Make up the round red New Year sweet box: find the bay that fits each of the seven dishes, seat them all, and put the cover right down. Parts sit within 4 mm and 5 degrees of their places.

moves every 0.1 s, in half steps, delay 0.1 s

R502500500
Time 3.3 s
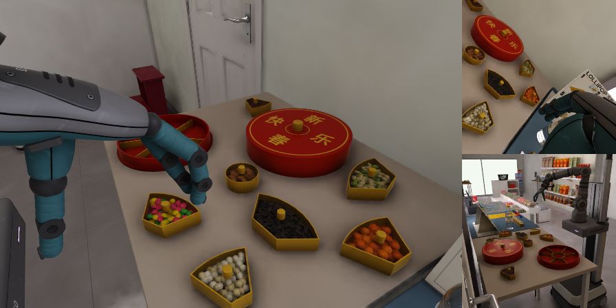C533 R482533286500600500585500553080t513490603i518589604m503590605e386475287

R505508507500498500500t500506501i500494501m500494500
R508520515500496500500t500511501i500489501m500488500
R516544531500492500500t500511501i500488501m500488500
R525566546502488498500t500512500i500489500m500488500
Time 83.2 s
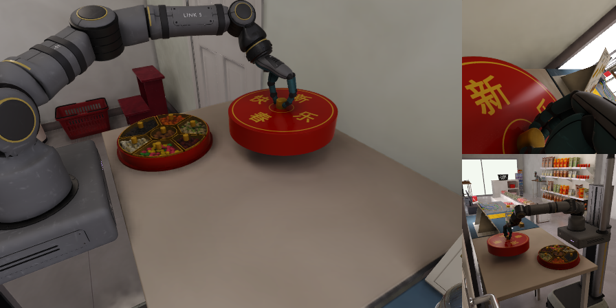C533 R524566416504600497575495434017t513525604i518555605m503554605e425519404

R375496513498516502500
R377498514498516502500
R377498514500516502500
R377498514500516500500
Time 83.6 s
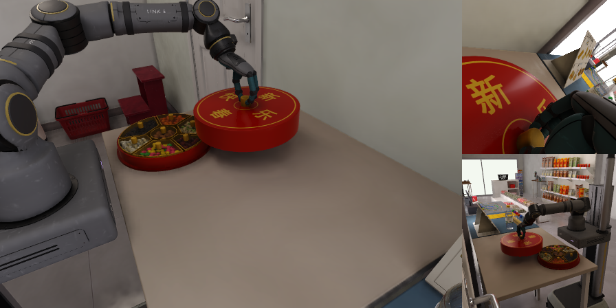C533 R502566418504600496569495427017t513525604i518555605m503554605e406518406

R376496516500516500500
R376498516498516502500
R378498516500516502500
R379498514500514502500e421508474
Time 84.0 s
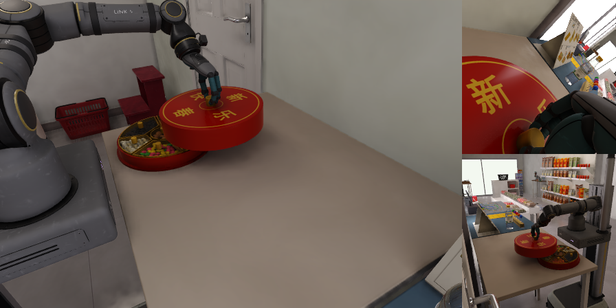C533 R479566421503600496561495421017t513525604i518555605m503554605e389517403

R379498514500512500500
R387502513498512500500
R399506513498510500500
R428512509500508502500
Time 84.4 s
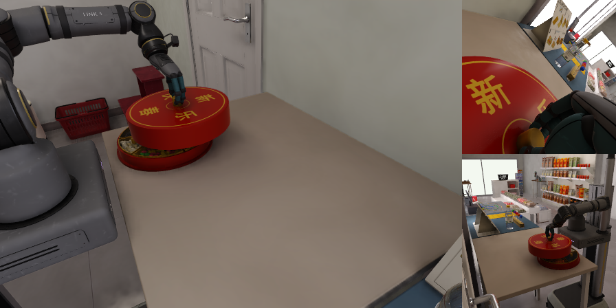C533 R458566424503600496555495417017t513525604i518555605m503554605e377519397

R453516505
R478512501
hold
hold
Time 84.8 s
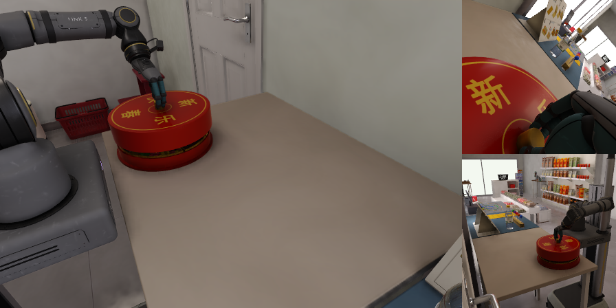C533 R449569425503600496553495415017t513525604i518555605m503554605e373519395

hold
Rt501525490
hold
hold
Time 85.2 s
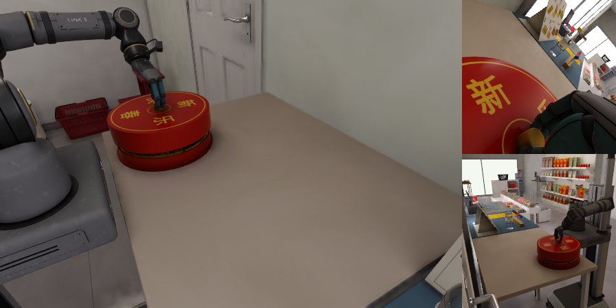C533 R449569425502600496553495415017t513525604i518555605m503554605e373519395

R504498499
hold
hold
hold
